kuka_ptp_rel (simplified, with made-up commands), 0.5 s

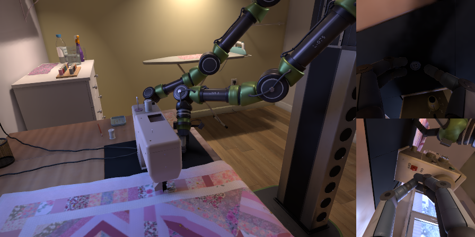R joints 23 33 34 53 -72 -137, 639 -222 66, 14 99 -8, -39 13 91, 0, tips 0 -3 144, 12 5 146, -12 5 146. L joints -42 28 56 -37 -98 -71, 519 -84 1, 1 -1 -100, 37 93 -1, 30, tips 0 24 129, 12 -23 130, -12 -23 130. Torso joints 621. Camera 771 706 515, -26 -88 -40, -95 30 -4

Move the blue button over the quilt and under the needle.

L: GRIP(16.7)
L: SET_thumb({thumb_x 0.0, thumb_y -8.2, thumb_z 0.2})
L: SET_index({index_x 0.0, index_y 7.4, index_z 0.5})
L: SET_middle({middle_x 0.0, middle_y 7.3, middle_z 0.3})
